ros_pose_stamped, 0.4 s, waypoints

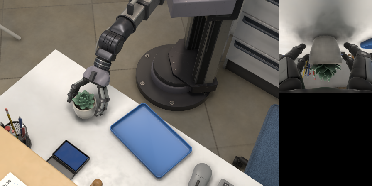R 548 651 37, 44 57 -69, -80 61 0, 103, tips 18 -61 147, 18 57 147, -18 57 147, -18 -57 147. Camera 538 1494 1315, -12 -56 -82, -99 14 5
pose: {position: {x: 0.5477, y: 0.6515, z: 0.0374}, orientation: {x: -0.409, y: 0.825, z: 0.173, w: 0.351}}
gripper: {position: 0.1026}
thumb: {thumb_x: 0.0184, thumb_y: -0.0612, thumb_z: 0.1469}
index: {index_x: 0.0184, index_y: 0.0574, index_z: 0.1475}
middle: {middle_x: -0.0184, middle_y: 0.0574, middle_z: 0.1475}
ring: {ring_x: -0.0184, ring_y: -0.0574, ring_z: 0.1475}

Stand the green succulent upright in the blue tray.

pose: {position: {x: 0.5480, y: 0.6512, z: 0.0373}, orientation: {x: -0.408, y: 0.824, z: 0.174, w: 0.351}}
gripper: {position: 0.0888}
thumb: {thumb_x: 0.0184, thumb_y: -0.0519, thumb_z: 0.1462}
index: {index_x: 0.0184, index_y: 0.0491, index_z: 0.1467}
middle: {middle_x: -0.0184, middle_y: 0.0491, middle_z: 0.1467}
ring: {ring_x: -0.0184, ring_y: -0.0491, ring_z: 0.1467}
